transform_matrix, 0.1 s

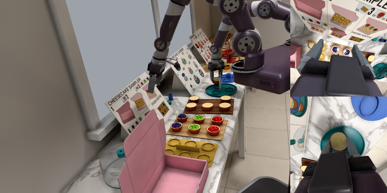R 558 -136 75, 14 -6 -99, -39 -92 0, 49. L 396 448 262, 27 20 -94, 61 -79 0, 94. Base. Camera -563 995 686, 82 -42 -39, -51 -84 -17
right matrix: 0.911 -0.388 0.136 0.558 -0.384 -0.921 -0.059 -0.136 0.148 0.002 -0.989 0.075; gripper: 0.049
left matrix: 0.746 0.610 0.267 0.396 0.576 -0.793 0.201 0.448 0.334 0.003 -0.942 0.262; gripper: 0.094
base: 0.000 0.000 0.000

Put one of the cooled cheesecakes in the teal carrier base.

right matrix: 0.902 -0.409 0.137 0.558 -0.404 -0.913 -0.066 -0.143 0.152 0.004 -0.988 0.075; gripper: 0.048
left matrix: 0.746 0.610 0.268 0.396 0.576 -0.793 0.201 0.448 0.335 0.004 -0.942 0.262
